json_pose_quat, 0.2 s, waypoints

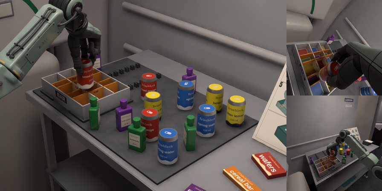R 525 -73 1015, -1 -1 -100, 99 17 -1, 45, tips 19 24 148, 31 88 150, 8 89 150, -13 51 67. Camera -464 -716 1556, 80 36 -49, 40 -91 -1
{"arm": {"position": [0.525, -0.073, 1.015], "rotation": [0.001, 0.646, 0.763, -0.008], "gripper": 0.045, "thumb": [0.019, 0.024, 0.148], "index": [0.031, 0.088, 0.150], "middle": [0.008, 0.089, 0.150], "ring": [-0.013, 0.051, 0.067]}}

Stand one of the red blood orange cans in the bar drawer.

{"arm": {"position": [0.538, -0.020, 1.018], "rotation": [0.000, 0.645, 0.764, -0.004], "gripper": 0.030, "thumb": [0.020, 0.037, 0.146], "index": [0.030, 0.081, 0.148], "middle": [0.008, 0.083, 0.147], "ring": [-0.013, 0.051, 0.068]}}
